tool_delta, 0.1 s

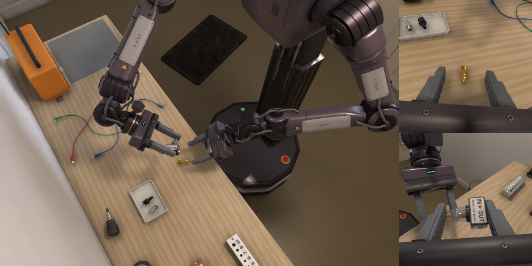R -69 913 437, 87 40 -29, -19 -25 -95, 54. L -12 1023 461, -82 55 -17, -20 0 98, 56. Camera 1088, 1 89 46, 100 -1 0

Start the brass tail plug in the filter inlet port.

R500500500500500500490 L499500504500500500476
